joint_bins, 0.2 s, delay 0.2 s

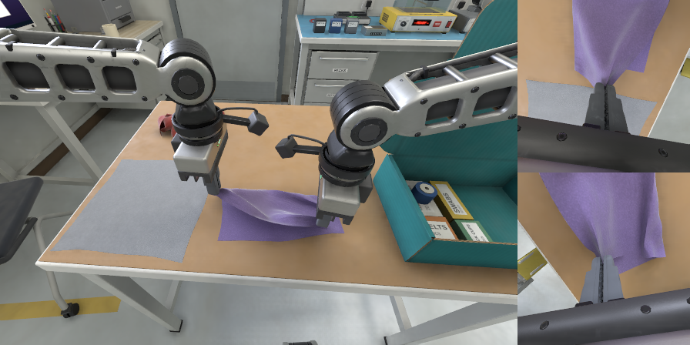R joints 111 40 -116 127 97 -71 9, 331 -132 51, -1 0 -100, 95 -30 -1, 2. L joints 102 28 -101 108 98 -82 -21, 393 67 79, 0 0 -100, -98 18 0, 2. Torso joints 319. Base. Head -3 46. Camera 121 -4 393, 70 -4 -72, -5 -100 0

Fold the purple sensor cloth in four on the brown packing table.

138 131 130 118 141 120 104 13 136 126 127 124 136 126 129 9 127 128 128 128 128 128
